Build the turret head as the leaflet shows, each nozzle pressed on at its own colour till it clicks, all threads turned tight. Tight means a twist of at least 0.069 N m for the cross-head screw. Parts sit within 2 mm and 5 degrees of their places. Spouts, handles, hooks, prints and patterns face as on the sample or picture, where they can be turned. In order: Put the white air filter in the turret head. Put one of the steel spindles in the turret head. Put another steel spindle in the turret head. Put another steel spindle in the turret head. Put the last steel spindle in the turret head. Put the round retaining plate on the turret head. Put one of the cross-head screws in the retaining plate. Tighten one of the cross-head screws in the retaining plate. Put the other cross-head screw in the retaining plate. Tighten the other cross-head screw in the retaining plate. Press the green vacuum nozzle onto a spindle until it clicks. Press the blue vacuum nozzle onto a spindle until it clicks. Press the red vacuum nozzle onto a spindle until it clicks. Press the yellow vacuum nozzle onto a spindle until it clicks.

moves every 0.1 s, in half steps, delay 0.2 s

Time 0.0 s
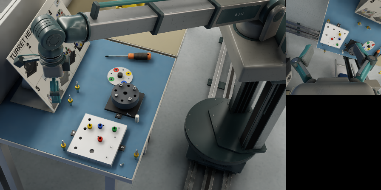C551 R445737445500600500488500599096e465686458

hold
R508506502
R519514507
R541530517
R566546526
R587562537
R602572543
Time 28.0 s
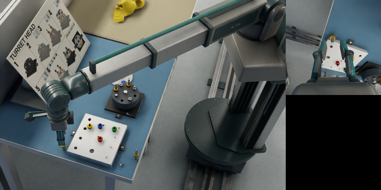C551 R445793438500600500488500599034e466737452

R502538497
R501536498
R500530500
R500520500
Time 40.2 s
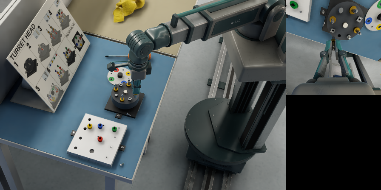C551 R507783489500600500488500599008e528728504

R500506504
hold
hold
hold
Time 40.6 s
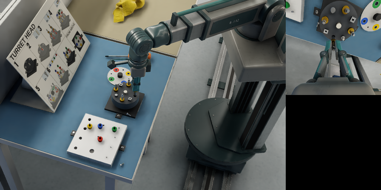C551 R507785492500600500488500599008e529730505

hold
R500504500
R501510498
R501514498
R501516498
R500516500
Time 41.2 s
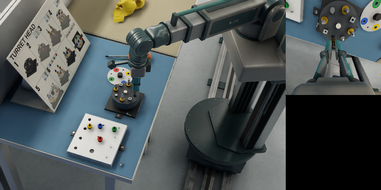C551 R507786492500600500488500599008e529731505

R500516500
R500516500
R500514500
R500514500
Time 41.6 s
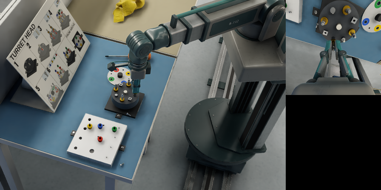C551 R507789492500600500488500599008e529733505

R500516500
R500516500
R500516500
R500514500
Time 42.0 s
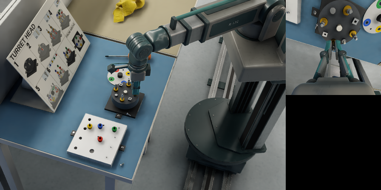C551 R507791492500600500488500599008e529735505

hold
hold
hold
R500502500500500500508
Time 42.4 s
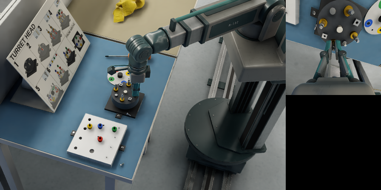C551 R507793492500600500488500599008e529736505

hold
hold
hold
hold
hold
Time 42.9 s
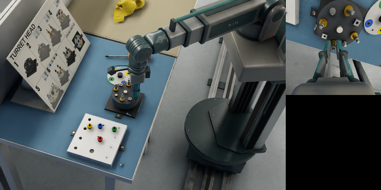C551 R507793492500600500488500599016e529736505

R500484500
R500468504500498500526
R493448517500484500500
R485440538500466500500
R470454568500448500500
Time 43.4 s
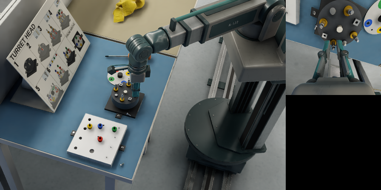C551 R507791492500600500487500599016e529733505

R457476602500436500500
R449498621500430500500
R445510627500426500500
R447526624502422501500
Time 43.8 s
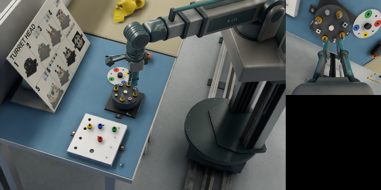C551 R503784503500600500462500592020e524729516

R449542616502418501500
R461566591502418501500
R473582563502424501500
R484582535502438501500
